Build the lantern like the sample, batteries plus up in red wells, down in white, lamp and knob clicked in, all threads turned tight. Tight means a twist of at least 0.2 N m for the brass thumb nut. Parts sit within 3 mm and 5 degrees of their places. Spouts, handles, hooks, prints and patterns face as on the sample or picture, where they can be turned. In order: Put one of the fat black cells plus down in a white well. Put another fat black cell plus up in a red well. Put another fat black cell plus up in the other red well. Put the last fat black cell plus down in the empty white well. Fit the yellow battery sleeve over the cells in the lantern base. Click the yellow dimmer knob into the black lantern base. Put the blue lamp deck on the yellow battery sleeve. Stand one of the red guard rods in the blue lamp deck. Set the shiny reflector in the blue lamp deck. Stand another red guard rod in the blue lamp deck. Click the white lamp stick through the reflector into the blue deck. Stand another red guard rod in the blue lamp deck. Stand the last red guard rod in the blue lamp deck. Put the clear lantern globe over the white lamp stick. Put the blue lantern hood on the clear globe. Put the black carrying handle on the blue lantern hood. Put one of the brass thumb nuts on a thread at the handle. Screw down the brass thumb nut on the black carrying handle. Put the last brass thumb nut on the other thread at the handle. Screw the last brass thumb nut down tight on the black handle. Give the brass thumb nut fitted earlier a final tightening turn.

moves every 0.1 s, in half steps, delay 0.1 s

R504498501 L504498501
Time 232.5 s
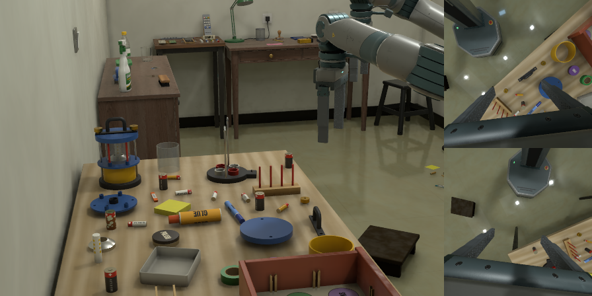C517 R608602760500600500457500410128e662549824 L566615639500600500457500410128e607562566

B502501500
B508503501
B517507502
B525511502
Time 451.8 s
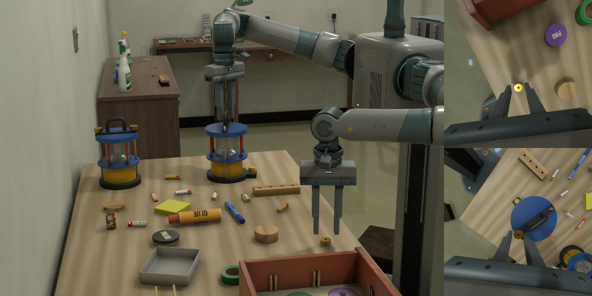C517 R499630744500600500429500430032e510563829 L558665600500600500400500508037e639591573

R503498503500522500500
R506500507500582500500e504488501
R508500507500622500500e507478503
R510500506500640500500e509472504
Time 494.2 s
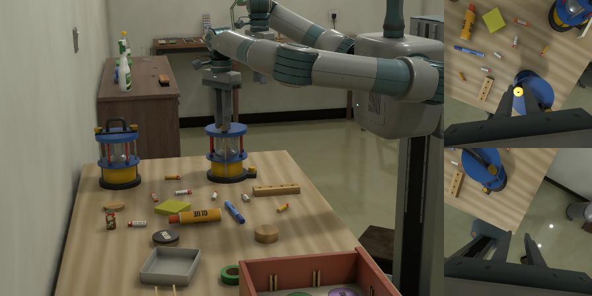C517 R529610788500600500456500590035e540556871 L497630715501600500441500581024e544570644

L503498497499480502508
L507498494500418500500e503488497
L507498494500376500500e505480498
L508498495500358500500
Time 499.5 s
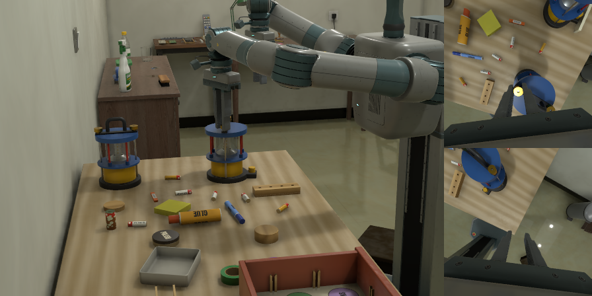C517 R529610788500600500456500590035e540556871 L497630715501600500446500584024e544571644

L506498496499418502500
L508498495500376500500e506480496
L509498493500358500500e506480496
L511498494500354500500e505480498
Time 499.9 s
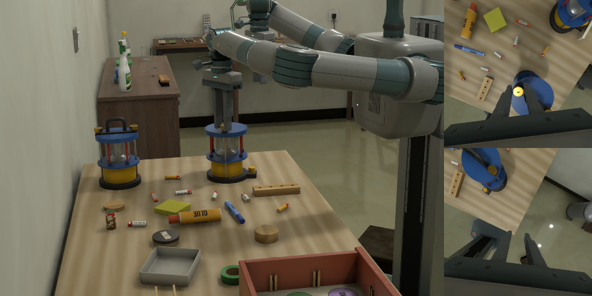C517 R529610788500600500456500590035e540556871 L497630715500600500426500567032e544570644

L512498496500352500500e505480498
L511498500500352500500e506476500
L510498502500352500500e506476502
L509498504500354500500e505478504
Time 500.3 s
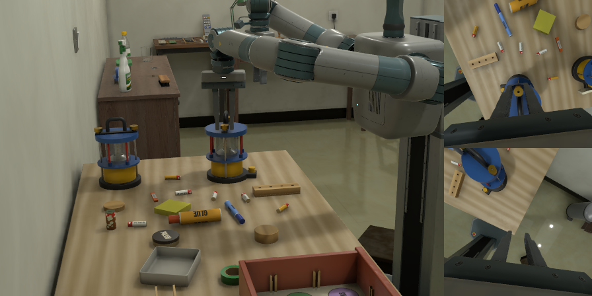C517 R529610788500600500456500590035e540556871 L498630714500600500400500492032e545566643

L509498504500362500500e504478506
L507498503500398500500
L506498500500448500489
L501498496502522501500
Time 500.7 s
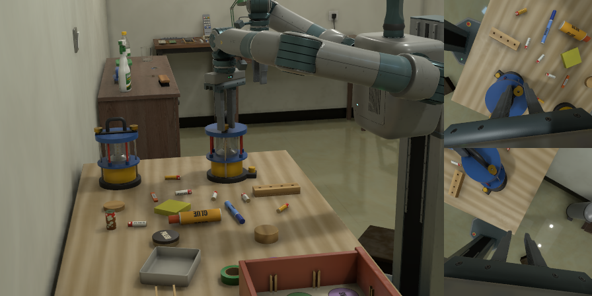C517 R529610788500600500456500590035e540556871 L499630715500600500433500426032e546562643

L500498496502582501500
L496498494500624500500e494524498
L496498494500640500500
L494498498500646500500
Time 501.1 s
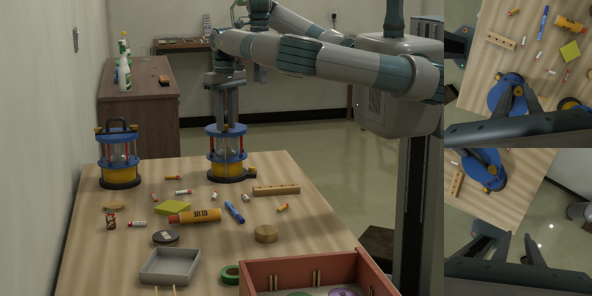C517 R529610788500600500456500590035e540556871 L499630714500600500416500446024e546564643

L494498500500648500500e492526505
L494498500499648502500
L495498502501648503500
L497498503502646501500e493520506
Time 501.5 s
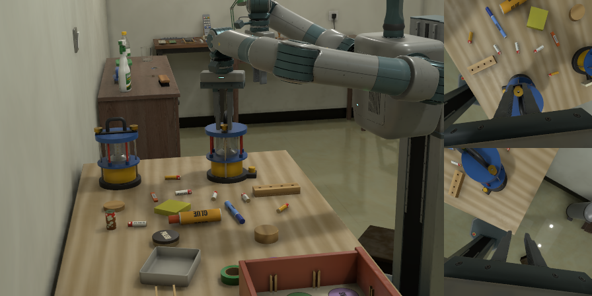C517 R529610788500600500456500590035e540556871 L498630714500600500403500525024e545568643

L498498506502638501500
L499498504500602500500
L502498501500552500508
L505498498500480500500
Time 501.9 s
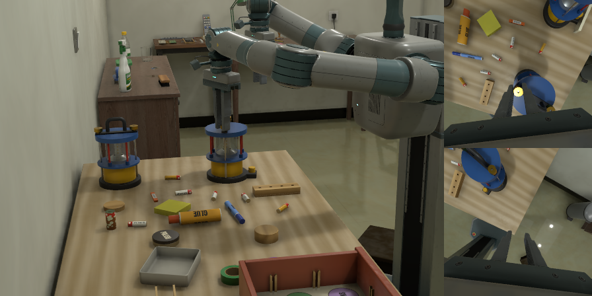C517 R529610788500600500456500590035e540556871 L497630715500600500446500584024e544571644

L506498496500418500500
L507498494500376500500e506482496
L509498493500358500500
L510498495500354500500
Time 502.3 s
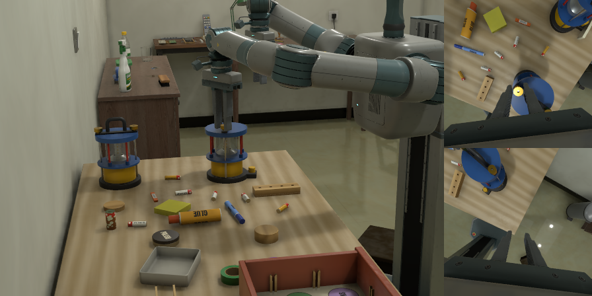C517 R529610788500600500456500590035e540556871 L497630715500600500426500567032e544570644

L512500496500352500500
L511498498500352500500e504480500
L511498500500352500500e506474502
L510498502500354500500e505474504
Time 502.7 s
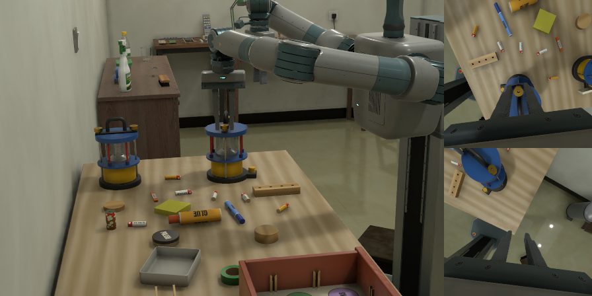C517 R529610788500600500456500590035e540556871 L498630714500600500400500492032e545567643

L509498504500362500500e504476506
L507498503500398500500
L506498502500448500489
L501498498500522500500
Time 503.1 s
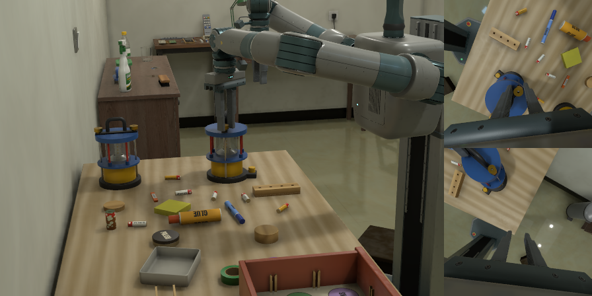C517 R529610788500600500456500590035e540556871 L499630715500600500433500426032e546562643

L500498496500582500500
L496498494500624500500e494524500
L495498496500640500500
L494498498500646500500
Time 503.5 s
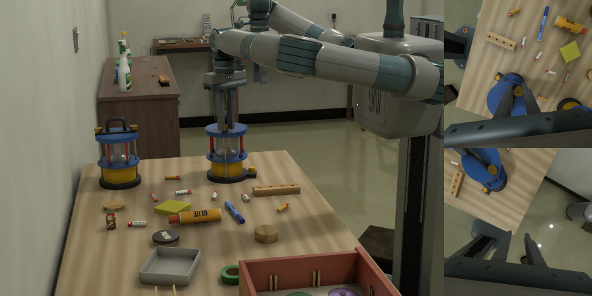C517 R529610788500600500456500590035e540556871 L499630714500600500416500446025e546564643

L494498500502648501500e492526503
L494498500502648501500
L495498502502648501500
L496498505500646500500e493522508
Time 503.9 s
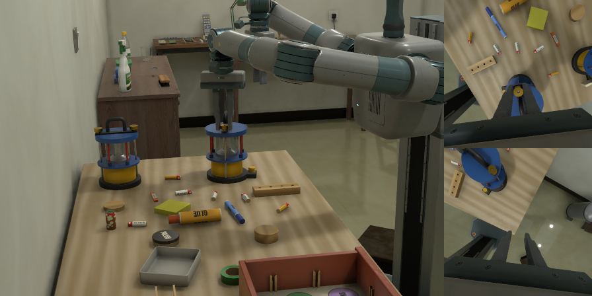C517 R529610788500600500456500590035e540556871 L498630714500600500403500525025e545568643

L498498506500638500500
L499498504500602500500
L502498501502552501510
L505498498502480501507
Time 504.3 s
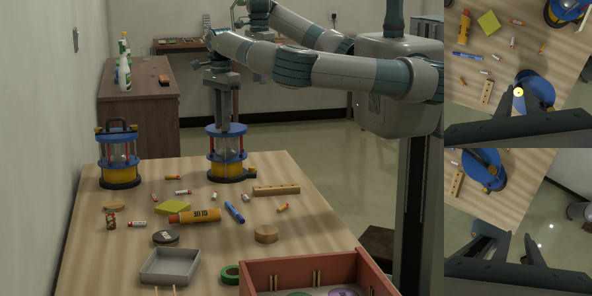C517 R529610788500600500456500590035e540556871 L497630715500600500446500584025e544571644

L507498494500418500500e503490497
L507498492500376500500e506480496
L509498493500360500500
L510498495500354500500
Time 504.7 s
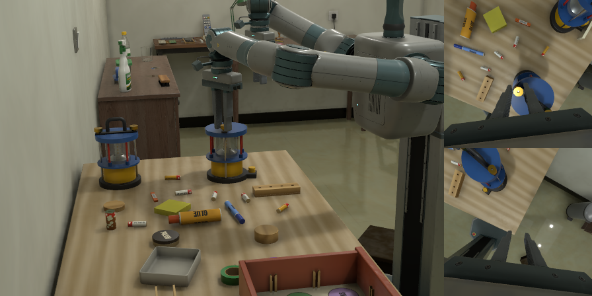C517 R529610788500600500456500590035e540556871 L497630714500600500426500567032e544570644

L511498498500352500500
L511496500500352500500e503480503
L510498502500352500500e505474504
L510498502500354500500e504474506
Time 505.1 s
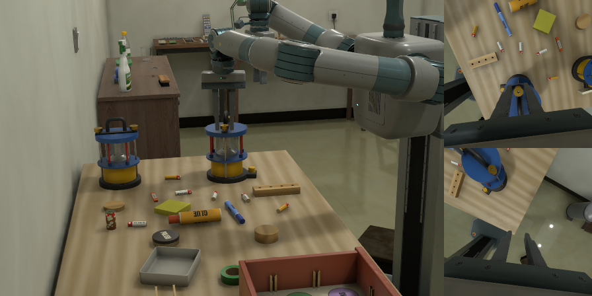C517 R529610788500600500456500590035e540556871 L498630714500600500400500492032e545567643

L509498504500362500500e504476506
L507498503500398500500e502484505
Le500492504
L504498500501476498500
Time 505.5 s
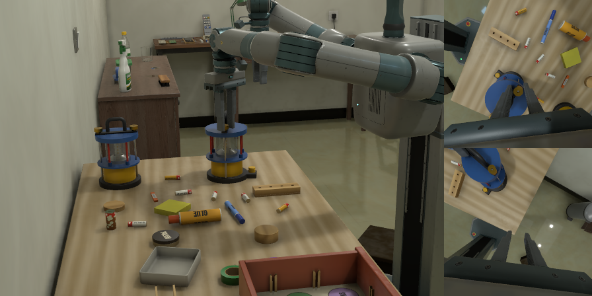C517 R529610788500600500456500590035e540556871 L499630715500600500433499426032e546563643

hold
hold
hold
L501498496501546503489
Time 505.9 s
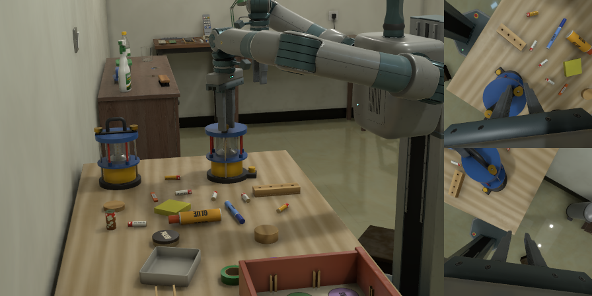C517 R529610788500600500456500590035e540556871 L499630715500600500441500419032e546562644

L498498495501592503500
L496500494500628500500e494526498
L496498494500642500500
L495498496500646500500
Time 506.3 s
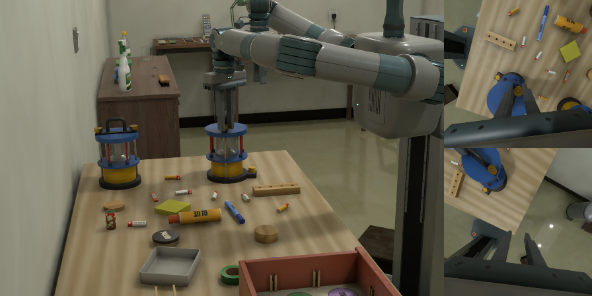C517 R529610788500600500456500590035e540556871 L499630714500600500416500446024e546565643

L494500498500648500500e492528505
L494498500500648500500
L495498502500648500500e493522508
L495498502502646501500
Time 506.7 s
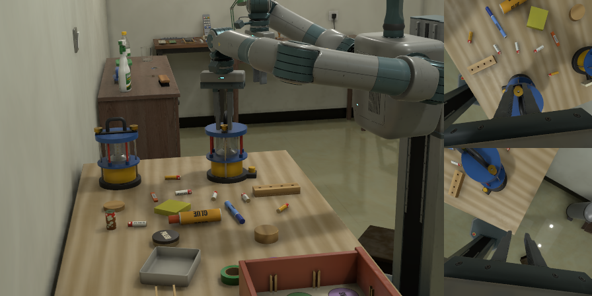C517 R529610788500600500456500590035e540556871 L498630714500600500403500525024e544568643

L497500503502638501500e493518508
L499498504502602501500
L500498500499552502508
L503498497499480502500
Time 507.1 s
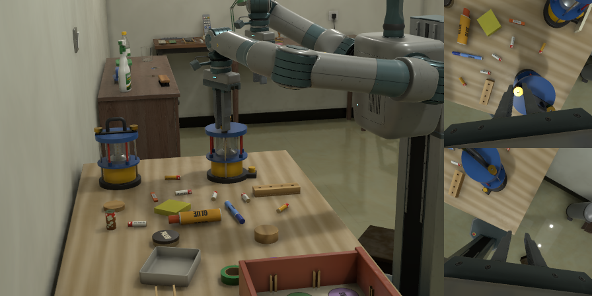C517 R529610788500600500456500590035e540556871 L497630715501600500446500584024e544571644

L506498496499418502500
L508498495502376501500e504488495
L510498495502360501500e507482494
L511498494500354500500e505480498
